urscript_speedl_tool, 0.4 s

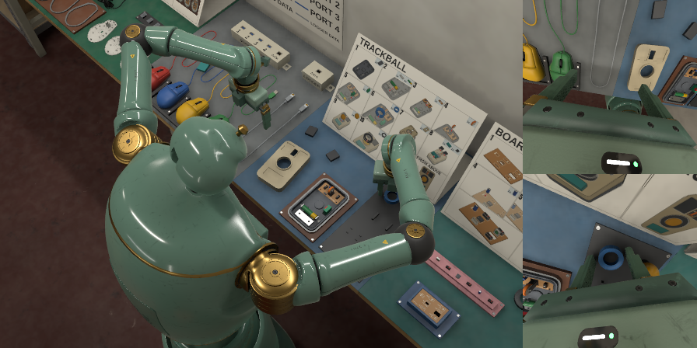R 219 1526 878, 1 100 0, 98 -1 -20, 54. L -156 1397 1082, 1 100 0, 67 -1 -74, 110. Base. Camera 1551, -8 84 53, 100 9 0

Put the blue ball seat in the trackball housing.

speedl(in_tool([0.001, -0.001, 0.001, 0.02, -0.01, 0.00]), a=5) # right
rq_move(210) # right
speedl(in_tool([0.000, 0.000, 0.000, 0.00, 0.00, 0.00]), a=5) # left
rq_move(0) # left
set_base([0.000, 0.000, 0.000])
